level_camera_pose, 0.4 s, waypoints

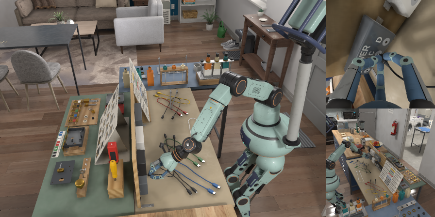R -75 1025 925, -77 63 -9, 63 78 9, 7, tips 0 -5 144, 14 7 146, -13 7 147. Base. Camera 1965, -1 57 82, 100 2 0
R481756481423563491563578509007t500500500i500500500m500500500 B500500500

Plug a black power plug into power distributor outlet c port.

R487755482423563492562578509013t500497500i502501500m498501500
